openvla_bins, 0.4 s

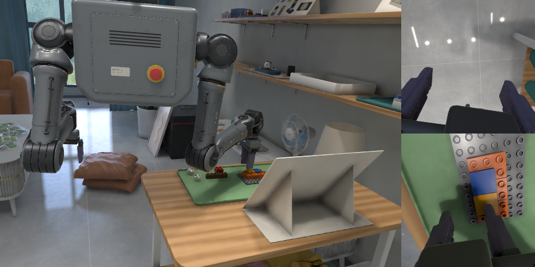R 206 134 1351, -8 95 31, 32 32 -89, 44. L -544 104 1240, -7 95 31, 99 4 12, 94. Base. Camera 591, 8 -95 -31

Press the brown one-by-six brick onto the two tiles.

70 124 103 127 132 128 74 128 128 128 128 128 128 255 128 128 128
